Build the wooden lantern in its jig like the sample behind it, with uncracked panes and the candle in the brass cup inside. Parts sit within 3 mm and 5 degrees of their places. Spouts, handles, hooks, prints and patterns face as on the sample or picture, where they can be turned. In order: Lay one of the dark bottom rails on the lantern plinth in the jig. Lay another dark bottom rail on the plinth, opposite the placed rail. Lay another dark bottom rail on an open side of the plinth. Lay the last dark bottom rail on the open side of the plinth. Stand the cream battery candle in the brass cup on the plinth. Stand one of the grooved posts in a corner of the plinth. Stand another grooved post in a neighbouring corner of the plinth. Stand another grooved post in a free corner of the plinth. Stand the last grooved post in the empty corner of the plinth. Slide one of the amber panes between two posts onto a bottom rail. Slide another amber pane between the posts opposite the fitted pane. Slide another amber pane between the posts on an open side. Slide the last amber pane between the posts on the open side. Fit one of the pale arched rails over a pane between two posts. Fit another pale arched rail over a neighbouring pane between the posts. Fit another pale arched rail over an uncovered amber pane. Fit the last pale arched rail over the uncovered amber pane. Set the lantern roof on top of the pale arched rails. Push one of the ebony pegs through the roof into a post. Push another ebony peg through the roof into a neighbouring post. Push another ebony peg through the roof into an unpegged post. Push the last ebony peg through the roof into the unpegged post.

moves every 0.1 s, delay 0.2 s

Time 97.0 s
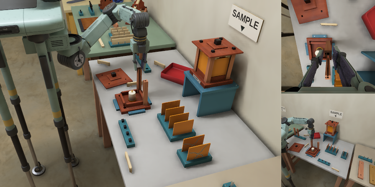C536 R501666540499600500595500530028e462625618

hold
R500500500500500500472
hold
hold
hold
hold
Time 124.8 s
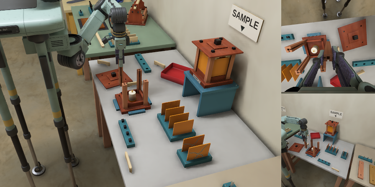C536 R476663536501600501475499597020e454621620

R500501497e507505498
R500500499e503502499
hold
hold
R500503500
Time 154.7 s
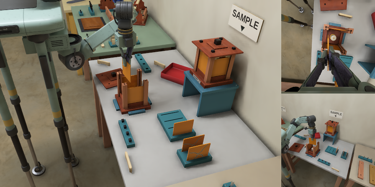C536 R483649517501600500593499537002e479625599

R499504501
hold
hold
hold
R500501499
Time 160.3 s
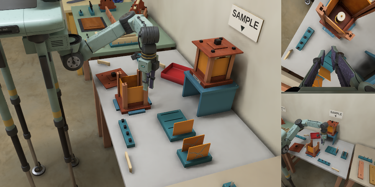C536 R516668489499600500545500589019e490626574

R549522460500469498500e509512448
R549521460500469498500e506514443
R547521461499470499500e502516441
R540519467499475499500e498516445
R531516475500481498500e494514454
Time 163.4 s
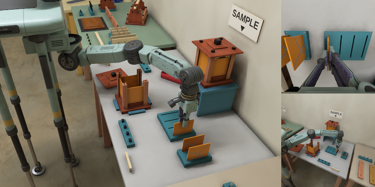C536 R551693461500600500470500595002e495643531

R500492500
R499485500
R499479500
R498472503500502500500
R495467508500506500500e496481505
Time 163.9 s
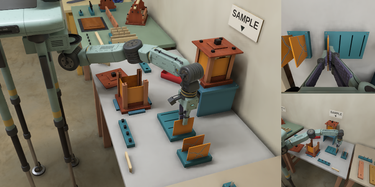C536 R551687461500600500469500595002e494641530

R488465519500512500500e499477523
R480463529500519500500e501476540
R474462540500526501500e500477553
R469462546500531501500e496478558
R467463549500533501500e493480556
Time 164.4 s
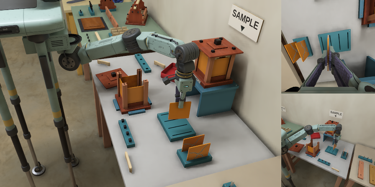C536 R543668472501600500497500600002e494629545

R466463550501534501500e489483553
R466466550501534501500e488488550
R466471550501534501500e487493548
R467480549501533502500e487500547
R468488548501532501500e488506546
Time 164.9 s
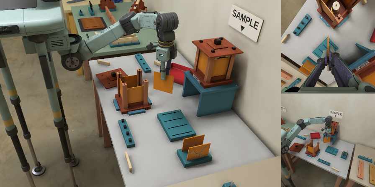C536 R525649499502600499556500583002e487621575

R467496549501533501500e489514547
R469503547501532501500e484512546
R475508538501526501500e481506539
R481509528500519501500e485507529
R489507516500511502500
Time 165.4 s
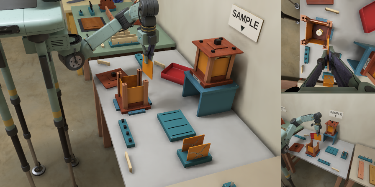C536 R508648523502600500592499540002e479625599

R496505507500505501500
hold
hold
hold
R500502500
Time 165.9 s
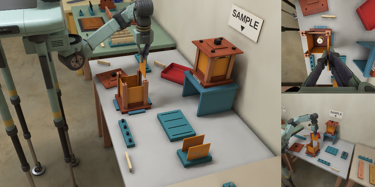C536 R505650527500600499595500530002e477628604

R500504499
R500504499
R500503500
R500503500
R500503500
hold
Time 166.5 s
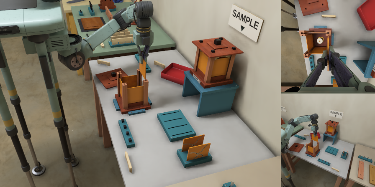C536 R505652527500600499595500530002e477629604

hold
hold
R500507500
R500517500e495498506
R500528500e491497510
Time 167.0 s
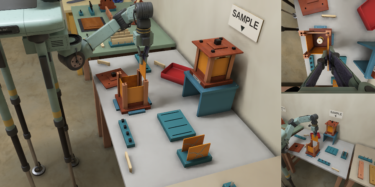C536 R505653527500600499595500530002e477630605

R500536501e495506510
R500541501e501517509
R500541500e503519508
R500536500e503516505
R500530500e502514505
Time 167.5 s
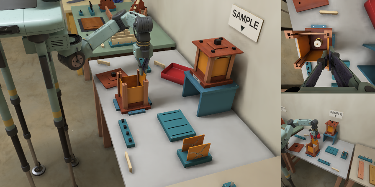C536 R505673527500600500595500530002e476634609

R500521500
R500512500
R500504500
hold
hold
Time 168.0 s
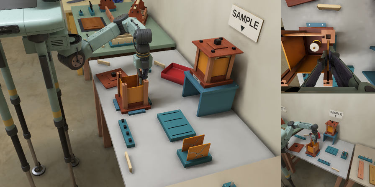C536 R505682527500600500595500530002e477639611

R500500500500500500510
hold
hold
hold
hold
hold
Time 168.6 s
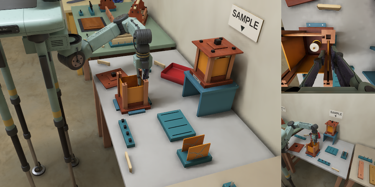C536 R505682527500600500595500530016e476639611

hold
R500493500
R501483501500499500504
R505469506500495500500
R510459513500489500500e490478499
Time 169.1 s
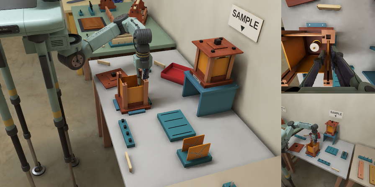C536 R505680527500600499595500530016e476638611

R516462524500479500500e484477505
R521474534500469500500e480481510
R518497540500462501500e477491518
R510518541500458501500e474499523
R498534538501457500500e470504527
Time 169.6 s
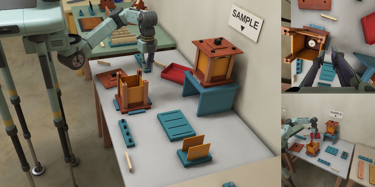C536 R513664539500600499577500563020e467629615

R487544536501457500500e466506529
R475546531500458500500e461506529
R466547527500459500500e458505527
R463545521500465500500e465518525
R468540514500474500500e475526521
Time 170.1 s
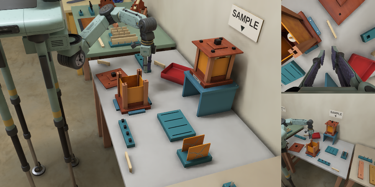C536 R506685558500600500508500600020e448632630

R479531508500483500500e485521513
R491518504500493500500
R497508501
hold
R500500500
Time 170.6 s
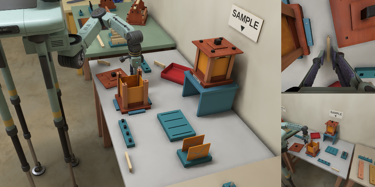C536 R494701564501600499474501596020e440640636

hold
R500501500
R500507499
R500514499500499500500
R500515500
R500513500
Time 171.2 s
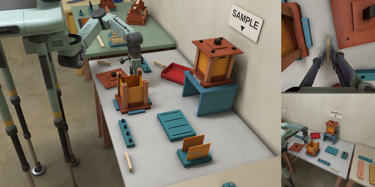C536 R494704563500600500473500596020e441642636

R500508500
R500503500
hold
R500499500500500500480
hold
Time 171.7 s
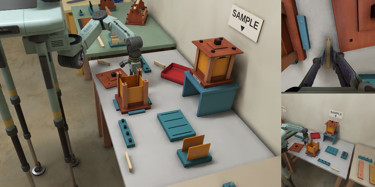C536 R494708563500600500473501596020e441643637

hold
hold
hold
hold
hold
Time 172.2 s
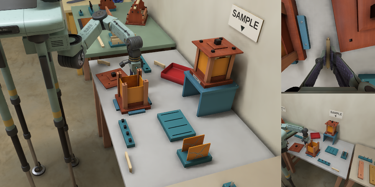C536 R494708563500600500473501596009e441643637

hold
hold
hold
R500494500
R501485500
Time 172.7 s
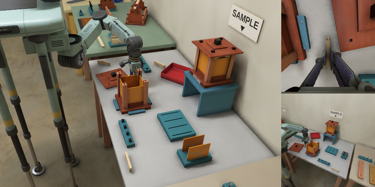C536 R494708563500600500473501596009e441643637

R500472500e496484497
R500459500
R500451500
R500448497
R501447487e507473486
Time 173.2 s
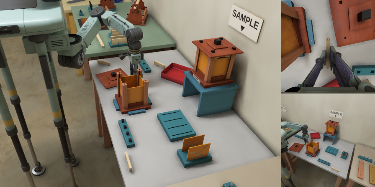C536 R494691563501600499473501596009e439636635

R501447474e517470480
R501450459501499501500e535478473
R502458448e544482467
R502473441500499500500e549488462
R501485437e552496458
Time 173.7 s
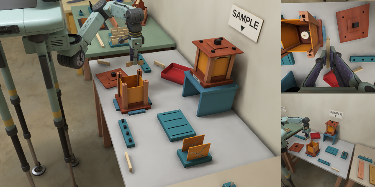C536 R495664547500600500472500596009e451623623

R501498437500498500500e548500457
R502506440e544504456
R502510450499499499500e537509462
R501510462499499499500e525507471
R501508478
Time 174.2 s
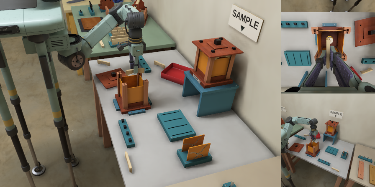C536 R496662516500600501470499595009e476623601

R501505491
hold
R500501500
hold
hold
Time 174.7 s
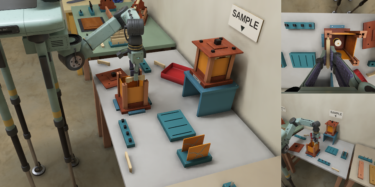C536 R496664510500600500469500595009e479623596

R500503500
R500506500
R500508500
R500509500
R500512501
R500515501
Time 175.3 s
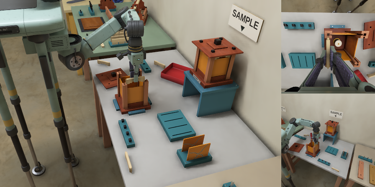C536 R496667510501600501469500595009e480625597

R500513500
R500509500
R500505500
hold
R500501500
